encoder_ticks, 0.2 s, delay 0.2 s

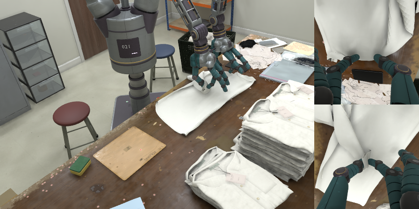R joints -69 89 -26 73 34 35 -34, 472 481 832, 4 10 -99, 37 92 11, 0, tips 0 -12 233, 37 124 232, 0 15 236, -37 124 232. L joints 55 41 -18 128 -29 -22 2, 253 648 800, 19 15 -97, -75 -62 -24, 52, tips 0 41 232, 37 -164 207, 0 -39 235, -37 -164 207. Torso joints 229. Camera 1999 247 1851, -80 -4 -60, 2 99 -10
1269,3063,1748,2882,2432,2447,1659,0,0,-12,233,37,124,232,0,15,236,-37,124,232,2670,2519,1838,3506,1723,1795,2072,52,0,41,232,37,-164,207,0,-39,235,-37,-164,207,229

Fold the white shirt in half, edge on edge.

1269,3077,1744,2869,2457,2428,1653,0,0,13,221,37,124,232,0,-22,217,-37,124,232,2671,2526,1835,3507,1726,1775,2068,55,0,44,232,37,-163,206,0,-39,235,-37,-165,206,228
